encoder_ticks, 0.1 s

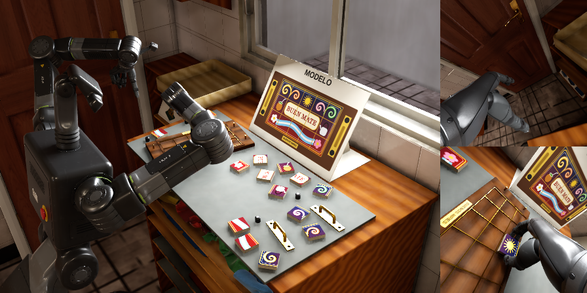R joints 119 12 -92 96 -102 98 -89, 507 5 929, -14 -10 -99, 97 -20 -12, 43, tips 15 17 124, 24 75 125, 6 75 125, -10 42 56, -22 41 51. L joints 166 51 -135 110 100 -115 131, 412 381 1034, 0 0 -100, 8 -100 0, 96, tips 15 12 123, 23 -104 125, 6 -107 126, -10 -40 66, -21 -39 60. Torso joints 164. Base. Camera -169 -1190 1811, 44 71 -54, 83 -56 -7
3405,2180,996,3135,886,3161,1032,43,15,17,124,24,75,125,6,75,125,-10,42,56,-22,41,51,3936,2628,508,3301,3185,735,3543,96,15,12,123,23,-104,125,6,-107,126,-10,-40,66,-21,-39,60,164,0,0,2048

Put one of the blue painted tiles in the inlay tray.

3404,2176,995,3128,885,3159,1029,28,16,31,122,23,68,124,6,69,123,-11,42,56,-21,41,51,3936,2628,508,3301,3184,735,3543,96,15,13,123,24,-106,125,6,-106,125,-10,-40,67,-21,-39,60,164,0,0,2048
